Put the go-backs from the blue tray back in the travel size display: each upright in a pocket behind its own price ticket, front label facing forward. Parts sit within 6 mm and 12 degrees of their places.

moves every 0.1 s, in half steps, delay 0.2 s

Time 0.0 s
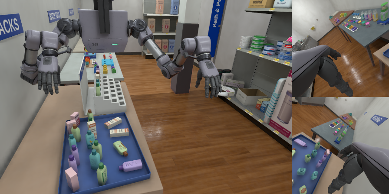C526 R401587446500600500524500403096t515488623i526605624m505606625r484606622l460602603e342592497 L574587448500600500476500597096t515512623i526395624m505394625r484394622l460398603e544588530

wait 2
Lr501511501l500502501
Lr504542494l505524507
Lr505563467l511553495
Lr503550447l512560467
Lr501522458l507538454
Lr500504480l501510466
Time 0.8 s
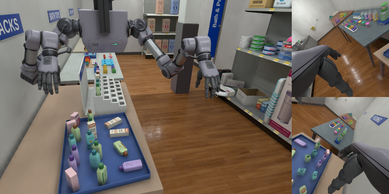C526 R401587446500600500524500403096t515488623i526605624m505606625r484606622l460602603e342592497 L574587448500600500476500597096t515512623i526395624m505394625r489450602l469440606e544588530

Lr500501493l499498485
Lr500500495l500499494
L500510510500502500500t500497501i500503501m500504500r500499496l500500496
L499526524499506502500t500493501i499507501m500507500
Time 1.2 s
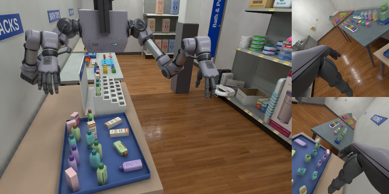C526 R401587446500600500524500403096t515488623i526605624m505606625r484606622l460602603e342592497 L574587448500600500476500597096t515512623i526395624m505394625r489461570l473462563e544588530

L499544542499510504500t500490501i499510501m500510500
L499556554499514504500t500489500i499510500m500511500
L499568564499516504500t500490500i499510500m500511500
L498578573500518507500t500498500i500499500m500501500
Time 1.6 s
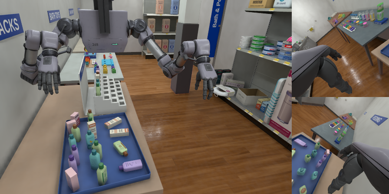C526 R401587446500600500524500403096t515488623i526605624m505606625r484606622l460602603e342592497 L574594455498600500481500598085t515503624i525404626m505403625r489460566l473462559e550591545

L499584579500520507500t500488501i500505500m500506500r500500499l500500499
L497584580500522507500t500497500i500501500m500502500r500499500l500500501
L497584580498520509500t500496500i500503500m500505500r500500501
L499584579498520509500t500502500i500499500m500501500r500500501l500500501
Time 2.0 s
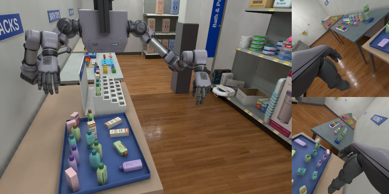C526 R401587446500600500524500403096t515488623i526605624m505606625r484606622l460602603e342592497 L573611471495600500496500600068t515493625i524410626m505410625r489460566l473462559e562583575

L499580574500520507500t500487499i500507500m500508499r500500498l500500498
L499574569501518506500t500500499i500500499m500501500r500500499l500500499
L499564562501514506500i500502499
L500552550501512506500t500506500i500499500r500500501l500500501
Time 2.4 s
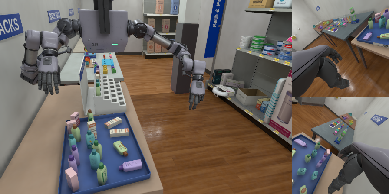C526 R401587446500600500524500403096t515488623i526605624m505606625r484606622l460602603e342592497 L573627486490600501509500600062t515491625i524412626m505414625r489460566l473462560e568569589

L500534533500508503500
L499514514
hold
hold
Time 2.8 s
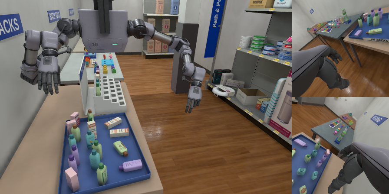C526 R401587446500600500524500403096t515488623i526605624m505606625r484606622l460602603e342592497 L572638497487599502518500598063t515492624i524413625m505414625r489460566l473462559e570561594

hold
R500494500 L500494500
R500482500e500482500 L500482500e498484499
R500466500e499464502 L501466498e497474500
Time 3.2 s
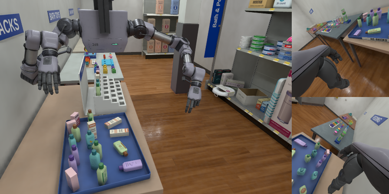C526 R401586447500600500524500403096t515488623i526605624m505606625r484606622l460602603e342592497 L572638497487599502518500598063t515492624i524413626m505414625r489460566l473462560e570559594

R500454500e501456498 L500454500e503452500
R500448500e503454492 L500448500e508434496
R501454498e501458496 L500454500e504446498
R500458500e501460498 L499460502e501456498
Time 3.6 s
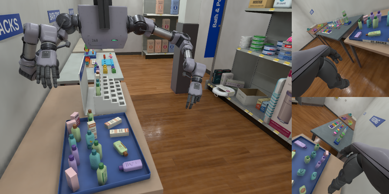C526 R401578447500600500524500403096t515488623i526605624m505606625r484606622l460602603e342586497 L573630497487599502518500598063t515492624i524413626m505414625r489460566l473462560e571553593

R499464502e499462504 L499466502e496470502
R500476500e496468512 L500474500e488494503
hold
hold
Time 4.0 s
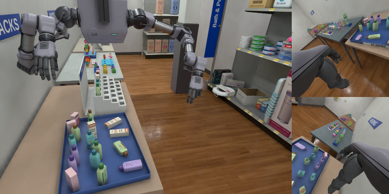C526 R401569446500600500524500403096t515488623i526605624m505606625r484606622l460602603e342577496 L573621497487599502518500598063t515492624i524413626m505414625r489460566l473462560e571542593

hold
hold
R500498500
hold
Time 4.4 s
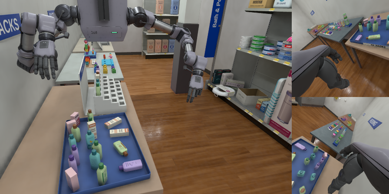C526 R401569446500600500524500403096t515488623i526605624m505606625r484606622l460602603e342575498 L572621497487599502518500598063t515492624i524413626m505414625r489460566l473462560e570543594

B499502497
B498504492
B496507487
B494510482
B493513477
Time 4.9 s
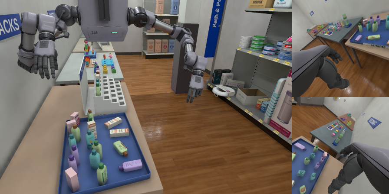C526 R400569448500600500523500403096t515488623i526605624m505606625r484606622l460602603e342575499 L572621496487599503520500598063t515492624i524413626m505414625r489460566l473462560e571543593

B492515472
B491518467
B489520463
B488522460
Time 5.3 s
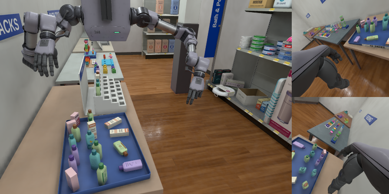C526 R396569455500600500515500401096t515488623i526605624m505606625r484606622l460602603e342575510 L572621490488599504527500596063t515492624i524413626m505414625r489460566l473462560e577543588

B487525455
B486528450
B485530446
B485531443
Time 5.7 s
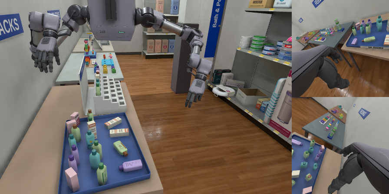C526 R391569469500600500502500400096t515488623i526605624m505606625r484606622l460602603e344575529 L569621480488599505540500592063t515492624i524413626m505414625r489460566l473462560e587543577

B484533440
B482536436
B482538433
B481540428
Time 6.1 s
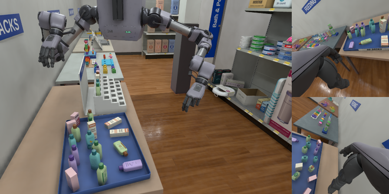C526 R387569488500600500484500401096t515488623i526605624m505606625r484606622l460602603e351575555 L564620467489599507556500583063t515492624i524413626m505414625r489460566l473462560e598543560

B480541426
B480542425
B479544422
B479544421
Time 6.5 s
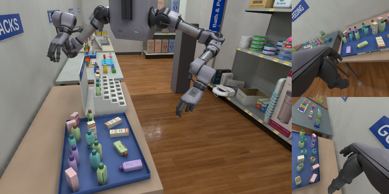C526 R386569513500600500463500407096t515488623i526605624m505606625r484606622l460602603e366575585 L555621454491599510573500569063t515492624i524413626m505414625r489460566l473462560e609543537

B479546418
B479546418
B478547416
B478547417
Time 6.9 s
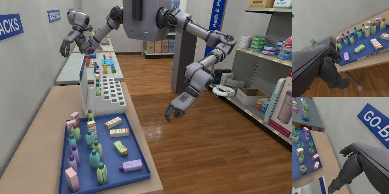C526 R394569543500600500438500421096t515488623i526605624m505606625r484606622l460602603e398574621 L539620439494599512589500546063t515492624i524413626m505414625r489460566l473462560e614543500

B477548415
B478547416
B478547416
B478548414
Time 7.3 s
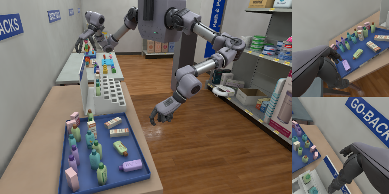C526 R406569565500600500422500437096t515488623i526605624m505606625r484606622l460602603e423574638 L524620431497599513597500524063t515492624i524413626m505414625r489460566l473462560e611543477

B478547416
B478547416
R500500500 B478546417
B479545420
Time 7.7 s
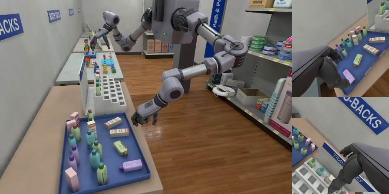C526 R425569586500600500408500460096t515488623i526605624m505606625r484606622l460602603e460574653 L504621426500599513600500499063t515492624i524413626m505414625r489460566l473462560e601543449

B479544422
B479543423
B480541426
B481540427
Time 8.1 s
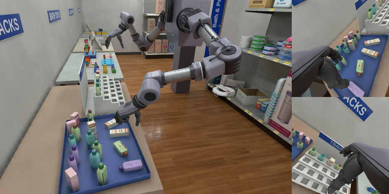C526 R449569601500600500401500483096t515488623i526605624m505606625r484606622l460602603e499574657 L486620426504599512597500474063t515492624i524413626m505414625r489460566l473462560e585543424

B482539431
B482537434
B483535438
B484532442
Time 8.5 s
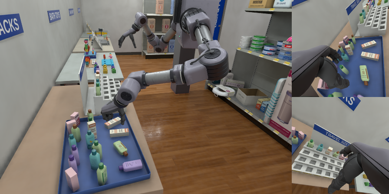C526 R474569610500600500400500508096t515488623i526605624m505606625r484606622l460602603e541574650 L468620431507599511587500451063t515492624i524413626m505414625r489460566l473462560e560543403

B485530445
B486529447
B486526452
B488523457
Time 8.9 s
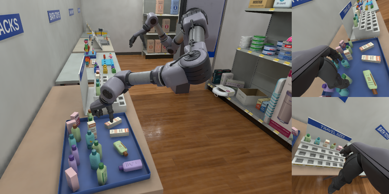C526 R493569612500600500403500525096t515488623i526605624m505606625r484606622l460602603e566574640 L456621437508599510578500437063t515492624i524413626m505414625r489460566l473462560e542543394

B489522461
B490519466
B491516471
B493514474
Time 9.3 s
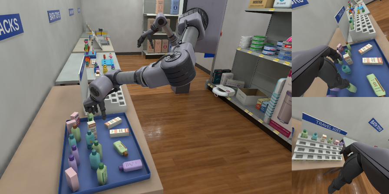C526 R506569611500600500407500536096t515488623i526605624m505606625r484606622l460602603e582574631 L448620442509599509570500428063t515492624i524413626m505414625r489460566l473462560e529543389

B494511480
B495508485
B497505490
B499503495
